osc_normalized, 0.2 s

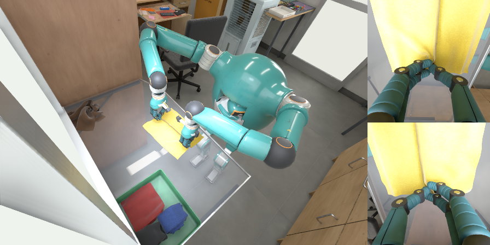R 431 -226 868, -4 0 -100, 100 -1 -4, 0, tips 0 -6 146, 12 5 147, -12 -3 144. L 430 -14 869, -4 0 -100, -100 2 4, 0, tips 0 9 146, 12 -2 146, -12 -4 146. Base. Camera 814 227 1574, -50 -38 -78, -71 69 12

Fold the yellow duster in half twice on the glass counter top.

[0.000, 0.000, 0.000, 0.000, 0.000, 0.000, 1.00, 0.000, 0.000, 0.000, 0.000, 0.000, 0.000, 0.000, 0.000, 0.000, 0.000, 0.000, 0.000, 0.000, 0.000, 0.000, 0.73, 0.000, 0.162, 0.052, 0.000, -0.149, 0.036, 0.000, -0.143, 0.035, 0.000, 0.000, 0.000]
